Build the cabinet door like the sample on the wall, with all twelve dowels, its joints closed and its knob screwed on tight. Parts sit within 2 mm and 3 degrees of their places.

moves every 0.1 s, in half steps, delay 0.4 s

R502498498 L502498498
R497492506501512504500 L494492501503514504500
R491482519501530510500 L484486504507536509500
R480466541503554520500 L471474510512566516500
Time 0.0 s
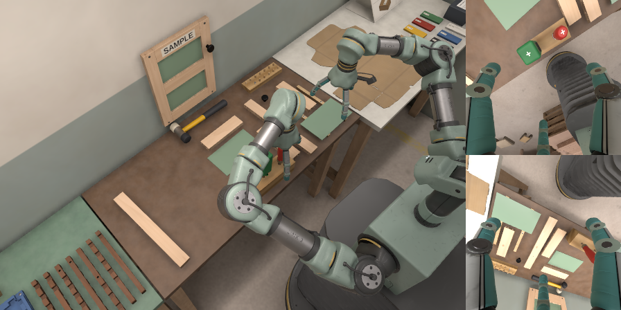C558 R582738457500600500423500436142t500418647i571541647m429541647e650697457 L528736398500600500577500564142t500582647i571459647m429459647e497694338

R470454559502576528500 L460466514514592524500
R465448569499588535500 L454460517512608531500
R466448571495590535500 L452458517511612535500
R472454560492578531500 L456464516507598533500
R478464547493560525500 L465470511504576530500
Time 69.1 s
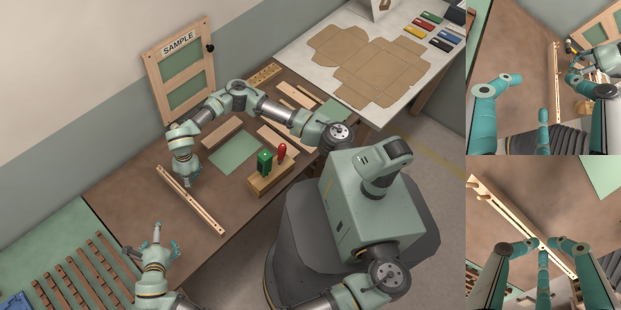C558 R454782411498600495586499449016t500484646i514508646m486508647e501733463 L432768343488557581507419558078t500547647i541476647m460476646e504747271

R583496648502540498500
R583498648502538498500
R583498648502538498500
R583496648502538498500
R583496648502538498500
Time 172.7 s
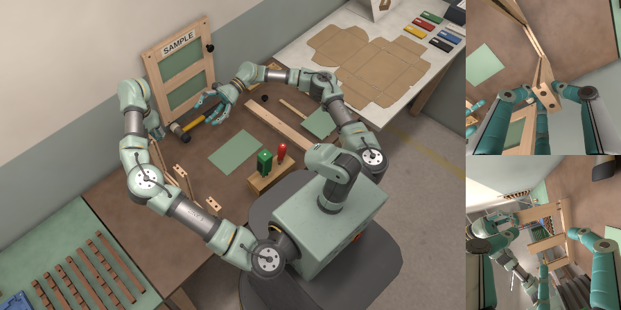C558 R467761459429527435561570462088t500448647i545526647m456526647e575740473 L422749424500600501427500432012t500522646i507493642m493493642e435704355

hold
hold
hold
hold
Lt500485493i499508498m501508498
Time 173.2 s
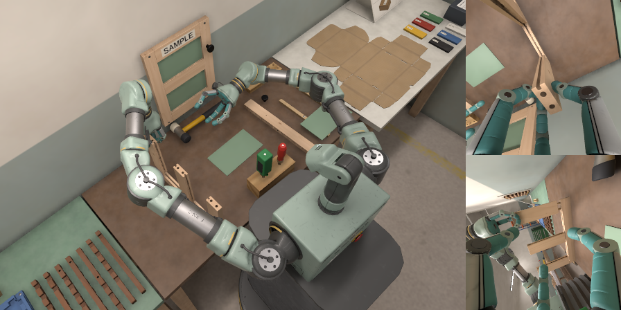C558 R467761459429527435561570462088t500448647i545526647m456526647e575741472 L422750424499600501427500432012t500522646i507493642m493493642e435705355

Lt500500501i499500500m501500500
Lt500502500i501499500m499499500
Lt500503500i503499500m497499500
Lt500503499i504499500m496499500
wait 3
L502512498t500508500i513494502m487494502
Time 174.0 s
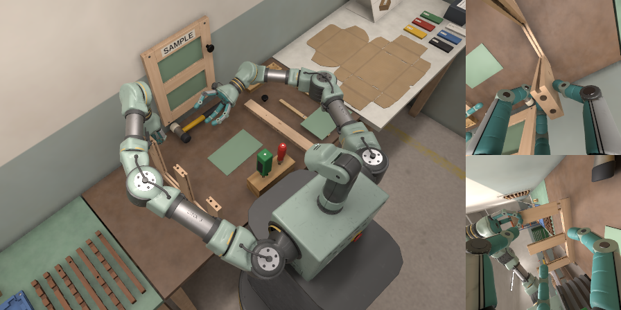C558 R466761459429527435561570462088t500448647i545526647m456526647e575740472 L421752424500600500427500432019t500527646i510491643m490491642e435706355

L499540494t500516500i522490503m479490503
L499564492498498500500t500513500i521490503m479490503
L497574492t500506500i515493502m485493502
L499570494
L501560494
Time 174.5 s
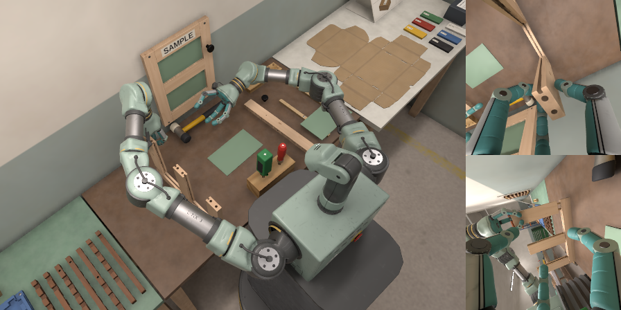C558 R467761459429527435561570462088t500448647i545526647m456526647e575740473 L422754424500600500427500432039t500535646i520486645m480486644e434707355

L501552496
L504546497i501500500m499500500
L502544498
L499550496
L499554496
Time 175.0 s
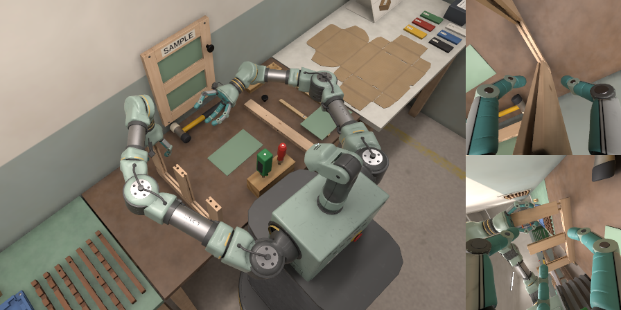C558 R466761459429527435561570462088t500448647i545526647m456526647e575740473 L421767423500600500428500431065t500541646i535480646m465480646e431716353

L499558496
L499562496
L499564496
L499564494
L499560494498500498500
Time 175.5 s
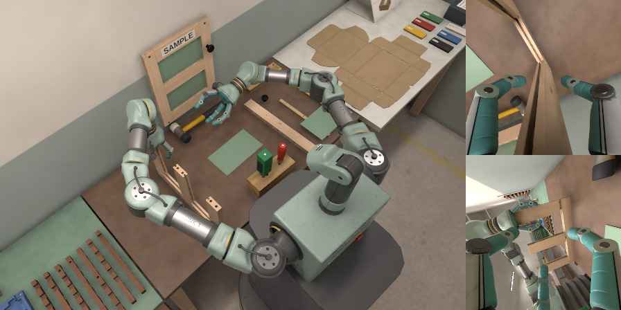C558 R467761459429526435561570462088t500448647i545526647m456526647e574741472 L421770423499600500428500431065t500541646i535480646m465480646e430718354

hold
hold
hold
hold
hold
hold
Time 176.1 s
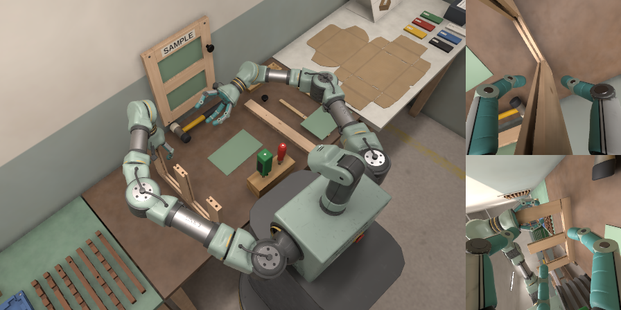C558 R467761459429526435561570462088t500448647i545526647m456526647e574741472 L421771424499600500428500431065t500541646i535480646m465480646e430719354

hold
hold
R494502501
R492502501
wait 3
L499534494
L499510494
L499480494
R498498498 L499448494
L501406496
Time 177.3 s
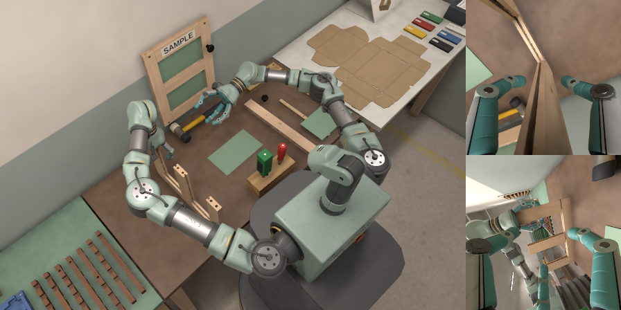C558 R467761459429526435561570462088t500448647i545526647m456526647e573741472 L421771424499600500428500431065t500541646i535480646m465480646e430719354

L505368495
L508356497
L506364497
L504392499
L502422500
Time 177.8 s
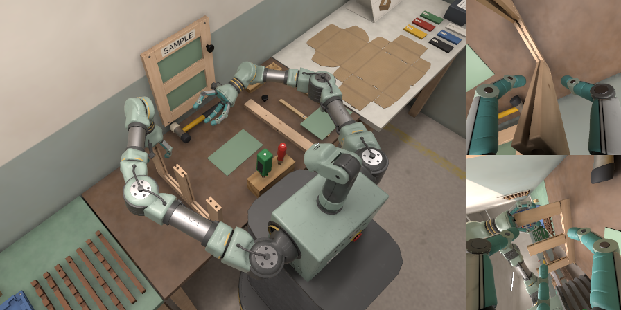C558 R465762460429527435561570462088t500448647i545526647m456526647e574741472 L420763423500600499428500431065t500541646i535480646m465480646e432711354

L502454498
hold
hold
hold
hold
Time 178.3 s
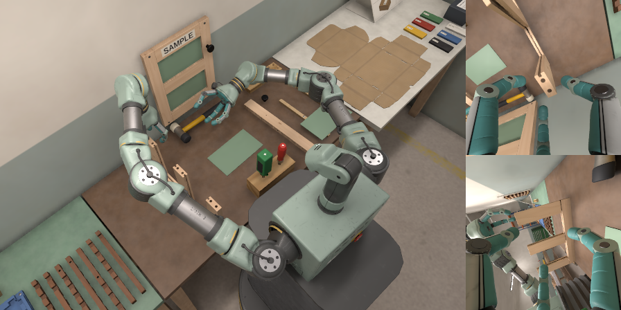C558 R466761459429527435561570462088t500448647i545526647m456526647e574741472 L421741423500600499428500431065t500541646i535480646m465480646e439698357

L502498498
Lt500501500
Lt500506502i506497502m494497502
Lt500518504i517490504m483490504
Lt500531502i527484502m473485502
Lt500532499i526485499m474485499
Li521488496m479488496
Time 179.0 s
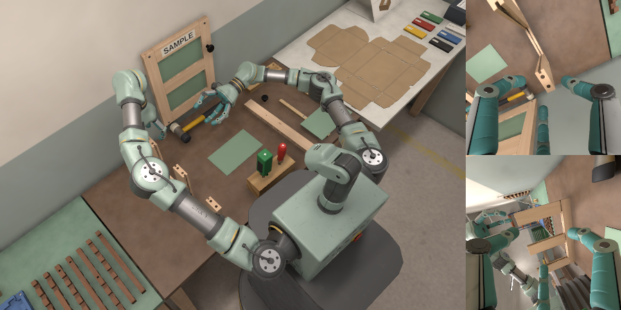C558 R466761459429527435561570462088t500448647i545526647m456526647e574741472 L421739423500600499428500431067t500542647i536479647m464479647e439698357

Lt500512498m488493497
Lt500507498
hold
hold
R527504502508498497500t500494500i506502500m494502500 Lt500491500i495503500m505503500
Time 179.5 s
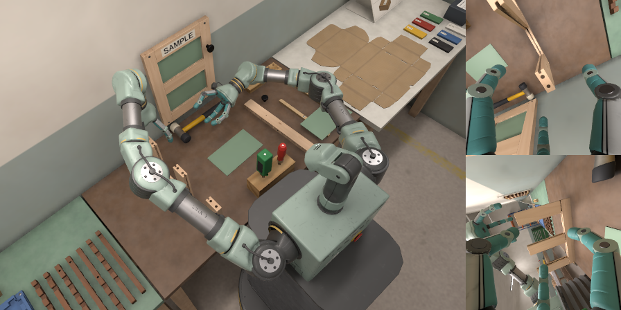C558 R466761459429527435561570462088t500448647i545526647m456526647e574741472 L421739423500600499428500431142t500579648i568460647m431461647e439698357

R556510508519496493500t500486500i513507500m487507500 Lt500486500i489506500m510506500
R595520515531494490500t500478500i519511500m480511500 Li490506500m510506500
R624526521540492486500t500477500i520512500m479512500e595452513 Lt500491500i490506500m509505500
R645532524546488483500t500484499i515509499m485509499 Lt500494500i490506500m510505500
R653534525550486483500 Lt500495500i490506500m510505500
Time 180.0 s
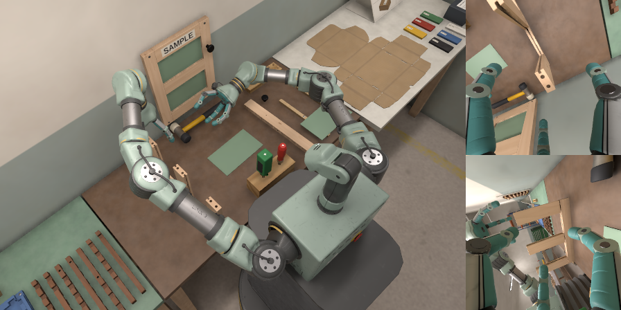C558 R469762460430530435562570465098t500442647i550528647m451528647e577740473 L421739423500600499428500431135t500575647i565462647m434462647e439698357

R655536525552484481500t500497500 Lt500495500i490506500m509505500
R655536525552482479500 Lt500494500i490506500m509506500
R655536525549480477500m499500500 Lt500492500i490506500m510506500
R655536525547478477500e594460481 Lt500492500i490506499m510506500
R655536525547478477500 Lt500491500i490506494m510506497
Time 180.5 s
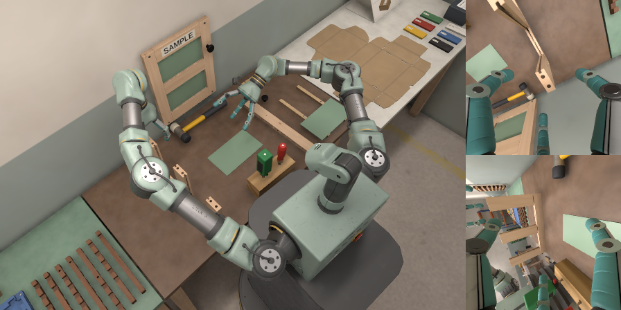C558 R499770466440558445571570495142t500418646i571541646m430541646e599730475 L421739423500600499428500431102t500563647i549472647m450471647e439698357

R655536525547476475500 Lt500491500i490506490m510506492
R655538525545476474500 Lt500491500i489506488m510506489
R655538525544474472500 Lt500490497i490506491m510506489
R653538525543474472500 Lt500488492i490505495m510505493
R653538525542472470500 Lt500488489i491505498m509505496
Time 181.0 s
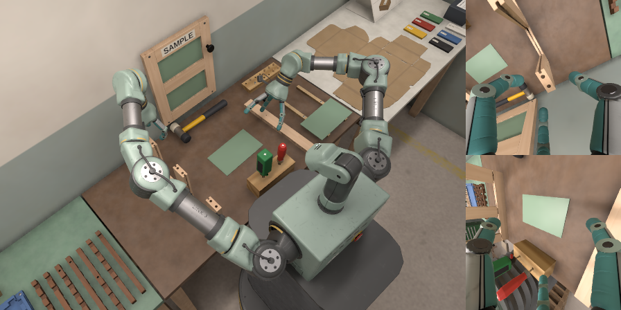C558 R527778471455580459579557524142t500418647i571541646m429541646e619722471 L421739423500600499428500431072t500551647i534481642m464479644e439698357

R653538525540472470500 Lt500488489i495503499m508505498
R651538523538472468500 Lt500490493i496503500m505503499
R642536523534474469500 Lt500492497m504502500
R630532520530476472500 Lt500494499i498501500m502501500
R603524516525480476500e548530471 Lt500495500
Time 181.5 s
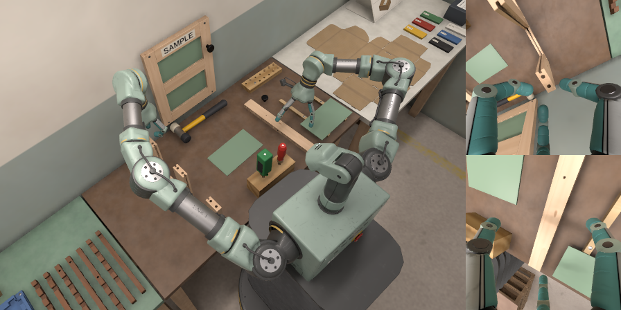C558 R558787477477595479580530551142t500418647i571541646m429541646e637722464 L421739423500600499428500431039t500533636i520488633m478487633e439698357

R576516510518484481500e533526479 Lt500496500
R545508504 Lt500496499i498501499m502501499
R520502501505496493500 Lt500495498i495503497m505503497
Lt500499500i500499500m500501500
Li501499501m499499501
